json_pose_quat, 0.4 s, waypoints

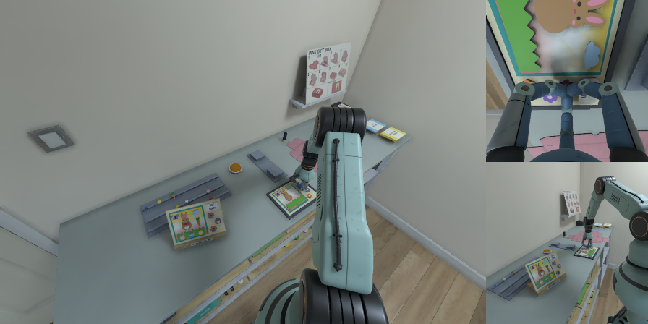R 372 -429 21, -1 0 -100, 86 -52 0, 0, tips 0 -8 133, 7 4 133, -7 4 133. Base. Camera 37 164 769, 61 -41 -68, -56 -83 0
{"arm": {"position": [0.372, -0.429, 0.021], "rotation": [0.000, 0.871, 0.491, -0.003], "gripper": 0.000, "thumb": [0.000, -0.008, 0.133], "index": [0.007, 0.004, 0.133], "middle": [-0.007, 0.004, 0.133]}, "base": [0.000, 0.000, 0.000]}

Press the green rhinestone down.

{"arm": {"position": [0.372, -0.429, 0.015], "rotation": [-0.001, 0.871, 0.491, -0.004], "gripper": 0.003, "thumb": [0.000, 0.006, 0.122], "index": [-0.012, -0.006, 0.116], "middle": [0.011, -0.007, 0.116]}}
